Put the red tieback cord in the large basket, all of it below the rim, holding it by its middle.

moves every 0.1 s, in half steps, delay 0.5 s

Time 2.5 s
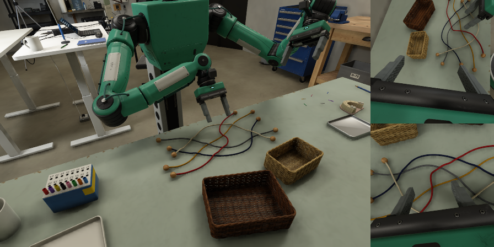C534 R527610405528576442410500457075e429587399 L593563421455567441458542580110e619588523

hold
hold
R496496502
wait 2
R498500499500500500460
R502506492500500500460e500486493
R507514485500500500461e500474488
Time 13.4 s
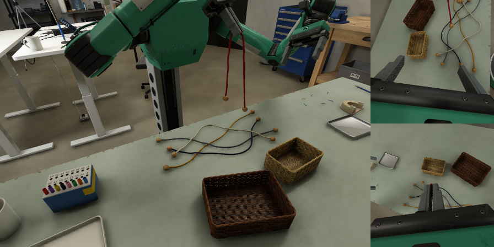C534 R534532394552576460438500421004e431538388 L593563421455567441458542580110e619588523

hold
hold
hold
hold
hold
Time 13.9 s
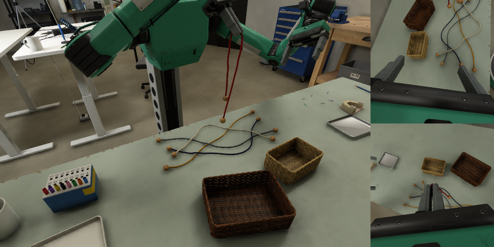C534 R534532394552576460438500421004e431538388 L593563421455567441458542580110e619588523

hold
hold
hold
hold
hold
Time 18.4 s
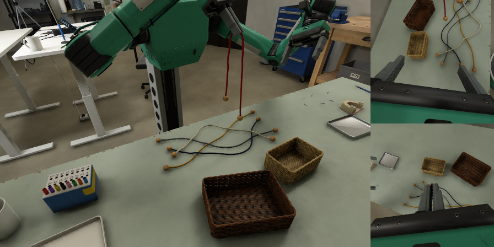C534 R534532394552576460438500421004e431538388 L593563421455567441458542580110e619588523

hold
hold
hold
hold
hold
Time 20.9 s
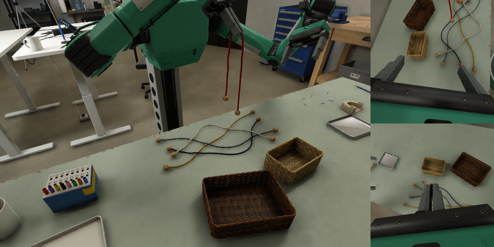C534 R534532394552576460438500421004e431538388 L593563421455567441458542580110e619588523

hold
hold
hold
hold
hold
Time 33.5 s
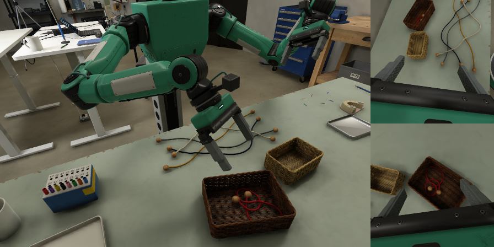C534 R526582333550577461438500421110e415565391 L593563421455567441458542580110e619588523

hold
hold
hold
hold
hold
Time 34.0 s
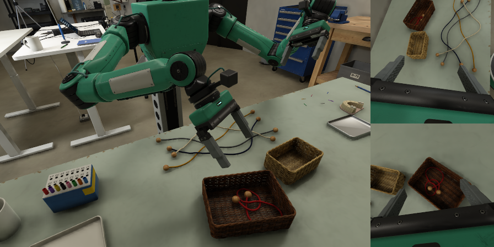C534 R526582333551576460438500421110e415565392 L593563421455567441458542580110e619588523

hold
hold
hold
hold
hold
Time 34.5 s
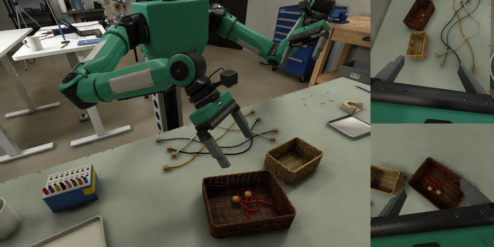C534 R526582333551576460438500421110e415565392 L593563421455567441458542580110e619588523

done
